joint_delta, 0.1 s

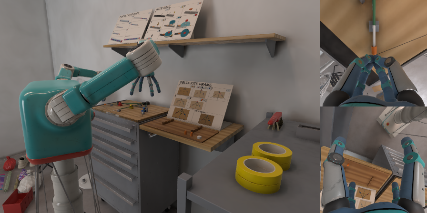R joints 116 55 -77 99 122 -98 -19, 395 -141 270, 0 0 -100, 0 100 0, 126, tips 0 -73 123, 72 0 123, 0 72 123, -72 0 123. L joints 81 105 -99 69 -61 73 -89, 362 707 77, 12 -5 -99, 43 -90 9, 2, tips 0 7 124, 6 0 125, 0 -8 124, -6 0 125. Torso joints 481. Base. Camera 7 -1037 431, 45 86 -24, 89 -46 0

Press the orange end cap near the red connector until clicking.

L485513493517508479492498t500493497i491500495m500507496r509500495 B500500500
